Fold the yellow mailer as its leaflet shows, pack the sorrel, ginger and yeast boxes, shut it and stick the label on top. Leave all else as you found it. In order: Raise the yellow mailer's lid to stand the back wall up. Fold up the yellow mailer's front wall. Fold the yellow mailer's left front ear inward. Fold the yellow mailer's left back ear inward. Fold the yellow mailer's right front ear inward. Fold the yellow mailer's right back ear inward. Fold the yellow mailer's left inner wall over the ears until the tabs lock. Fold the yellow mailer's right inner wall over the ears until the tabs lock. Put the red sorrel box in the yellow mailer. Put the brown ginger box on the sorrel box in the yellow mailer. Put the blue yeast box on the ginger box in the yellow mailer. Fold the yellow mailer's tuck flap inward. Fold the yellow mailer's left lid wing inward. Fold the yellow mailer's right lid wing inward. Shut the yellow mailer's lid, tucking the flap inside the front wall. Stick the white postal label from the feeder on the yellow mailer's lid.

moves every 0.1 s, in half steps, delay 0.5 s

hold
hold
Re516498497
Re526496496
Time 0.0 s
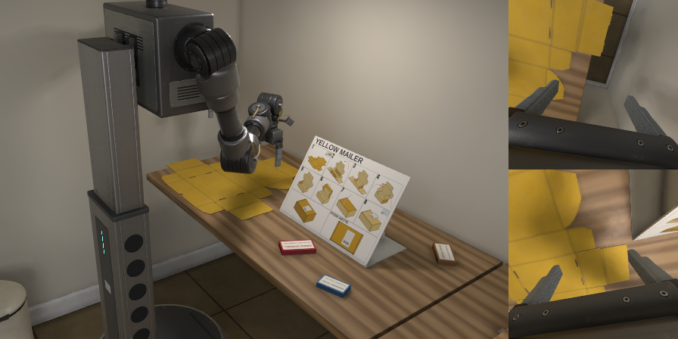C523 R518682685500600500560500420110e494650615 L450668778500600500440500580110e395575779

Re528494498
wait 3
B498500501
B489500507
B474500515
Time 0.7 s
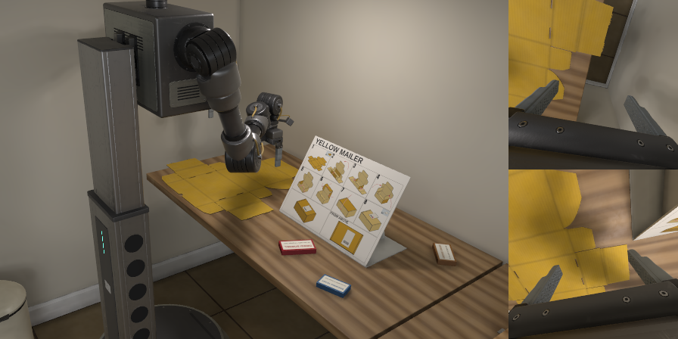C523 R518682685500600500560500420110e498649615 L450669778500600500440500580110e395575779

B460499524
R487492493 B450499530
L487492493 B446498532
B449499529
B458499524
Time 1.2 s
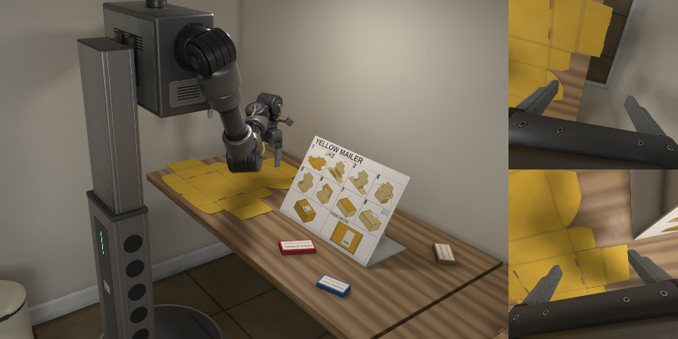C523 R516683685499600500561500421110e494649613 L447669777499600500439500579110e388575775

B471499516
B487500508
hold
L506504504
R504502502
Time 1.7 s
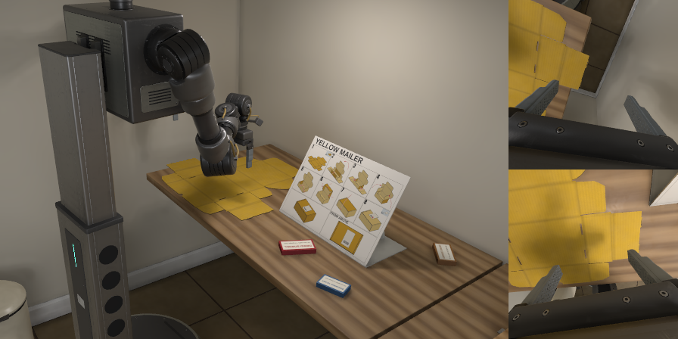C523 R486681676501600500569500428110e474649604 L408668761501600500431500572110e351574754

hold
hold
hold
hold
hold
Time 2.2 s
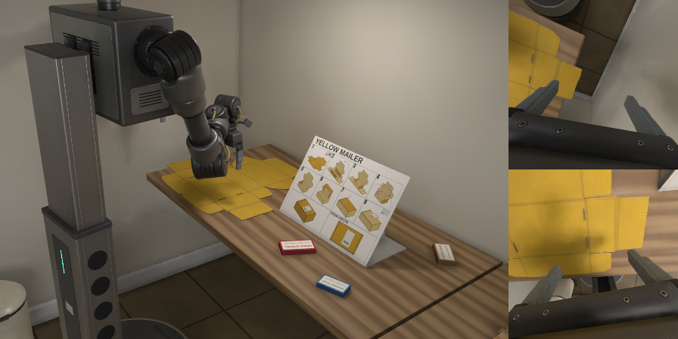C523 R482682676500600500571500429110e472649603 L402669758500600500429500571110e347575751

hold
hold
R500498500
R507500512502496494500
R522500530507490485500
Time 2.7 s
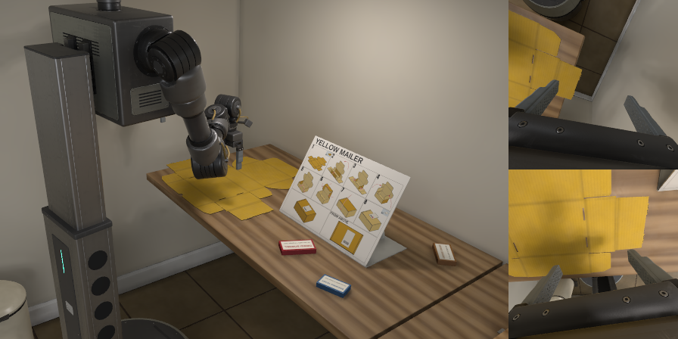C523 R482682675500600500571500429110e472649603 L402668758500600500429500571110e347575751

R538500553512482473500
R550496576515474465500
R558490598521466456500
R559484618524458452500
R556480628526450452500e553460538
